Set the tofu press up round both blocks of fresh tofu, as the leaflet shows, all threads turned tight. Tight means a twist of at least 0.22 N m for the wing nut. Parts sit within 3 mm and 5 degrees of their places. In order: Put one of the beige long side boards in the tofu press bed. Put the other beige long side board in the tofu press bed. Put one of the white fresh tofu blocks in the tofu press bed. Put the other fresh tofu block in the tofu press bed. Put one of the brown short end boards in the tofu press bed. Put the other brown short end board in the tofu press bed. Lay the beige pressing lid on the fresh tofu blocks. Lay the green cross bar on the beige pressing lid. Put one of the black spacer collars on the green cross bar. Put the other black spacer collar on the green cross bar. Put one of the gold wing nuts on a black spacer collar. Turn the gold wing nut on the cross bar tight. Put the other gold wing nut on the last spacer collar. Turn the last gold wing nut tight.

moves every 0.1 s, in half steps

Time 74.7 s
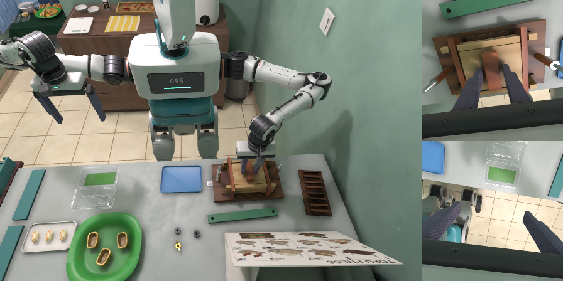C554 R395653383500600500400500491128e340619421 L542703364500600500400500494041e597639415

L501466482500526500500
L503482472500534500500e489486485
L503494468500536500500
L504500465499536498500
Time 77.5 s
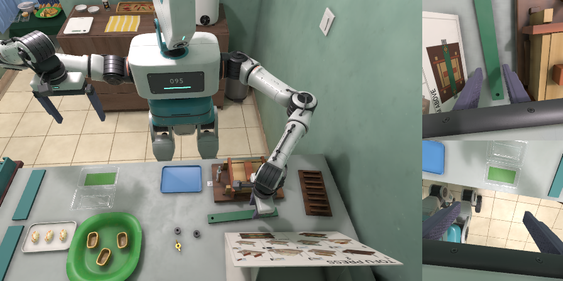C554 R395653383500600500400500491128e340619421 L545716329500600500488500599041e581645395

L501540502501500502500
L501546502499498503500
L500542500e500514500
L498532501500500500500e497508497
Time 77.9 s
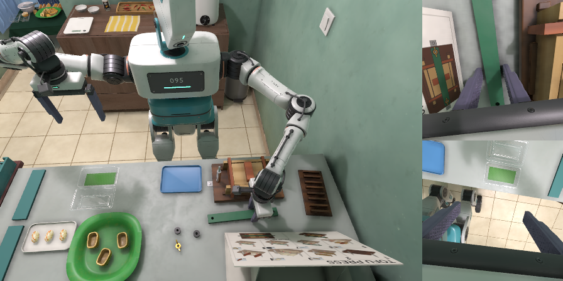C554 R395653383500600500400500491128e340618421 L545725330499600500487500599041e581649395

L500522500e497506497
hold
hold
hold
L500500500500500500460
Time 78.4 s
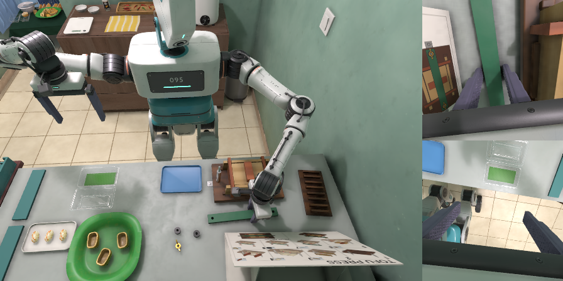C554 R395653383500600500400500491128e340618421 L545727330500600500488500599041e581650395

hold
hold
hold
hold
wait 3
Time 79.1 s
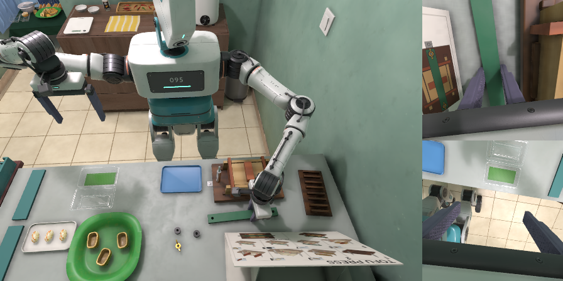C554 R395653383500600500400500491128e340618421 L545727330500600500488500599031e581650395

L500472500
L499444503
L500420511
L503412523500502500500
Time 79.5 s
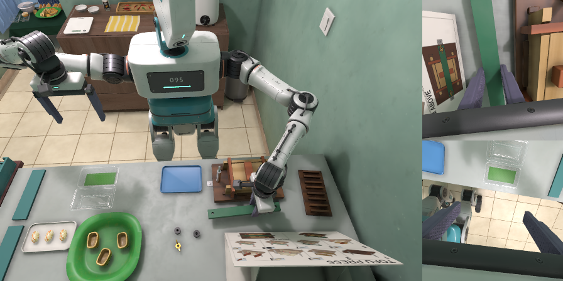C554 R395653383500600500400500491128e340618421 L545715331500600499488501599031e582646396

L506410539
L507418556500502500500e531460535
L509428570
L512438582503502501500
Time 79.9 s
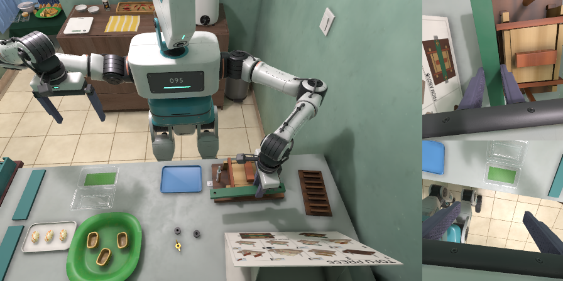C554 R395653383500600500400500491128e340618421 L547697344500600498489502599031e589638404

L514444586
L512448587503502501500
L510456587503504501500
L511468585
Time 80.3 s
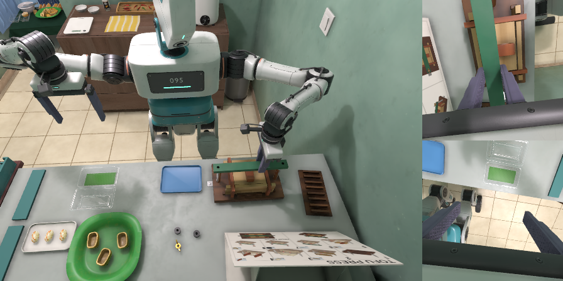C554 R395653383500600500400500491128e340618421 L550687363500600499492501600031e597636417

L510494566
L506518543
L503520521
hold
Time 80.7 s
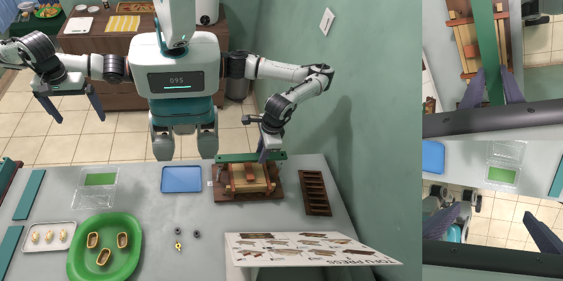C554 R395653383500600500400500491128e340618421 L551689371499600500492500600031e601638425

hold
hold
L500504489500502500500
L501508478e494494487
L500508471
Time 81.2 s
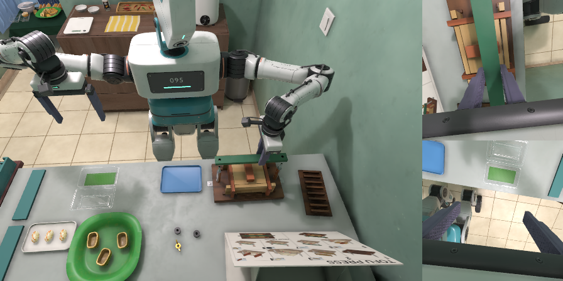C554 R395653383500600500400500490128e340618421 L551690369499600500493500600031e600637423

L499508474499500498500
L501510487
L500510496
L500512500
